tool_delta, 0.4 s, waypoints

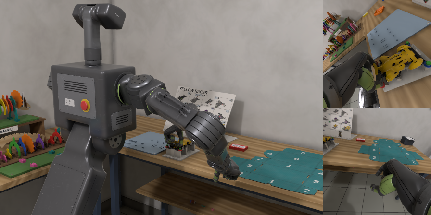R 234 618 1376, -19 86 48, 80 -15 58, 17, tips 15 24 124, 15 70 125, 7 44 74, -10 40 66, -21 39 60. L 58 614 1739, 2 100 0, 83 -2 -55, 10, tips 19 -29 107, 18 -63 108, 6 -45 65, -10 -42 58, -21 -42 52. Base. Camera 664, 0 23 97, 100 0 0

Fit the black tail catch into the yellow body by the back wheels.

R500500500t500500500i500500500m500499499r500500500l500500499 L505500505500500500490t500496498i501505498m500501501r500500500l501500500 B500500500
